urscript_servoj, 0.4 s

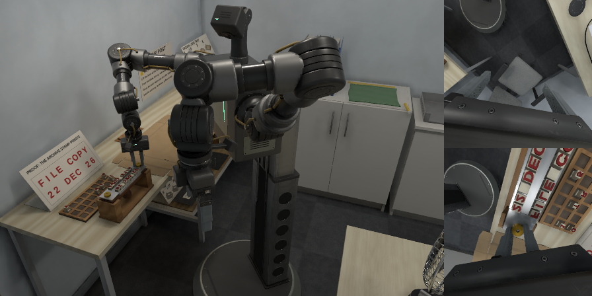R joints 99 29 -121 122 -63 -7 -84, 426 -214 124, 0 0 -100, 99 -13 0, 22. L joints -1 133 7 111 -77 41 118, 355 524 453, 0 0 -100, 0 100 0, 110. Torso joints 774. Base. Camera 499 1115 976, -28 -81 -52, -94 33 -2
servoj([1.7290, 0.5108, -2.1144, 2.1237, -1.0957, -0.1186, -1.4618]) # right
rq_move(203) # right
servoj([-0.0113, 2.3180, 0.1151, 1.9299, -1.3414, 0.7238, 2.0666]) # left
rq_move(0) # left
set_torso([0.774])
set_base([0.000, 0.000, 0.0000])

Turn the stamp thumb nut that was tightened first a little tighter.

servoj([1.8360, 0.5268, -2.0956, 2.1674, -1.1186, -0.0172, -1.4262]) # right
rq_move(115) # right
servoj([-0.0106, 2.3189, 0.1151, 1.9293, -1.3421, 0.7249, 2.0655]) # left
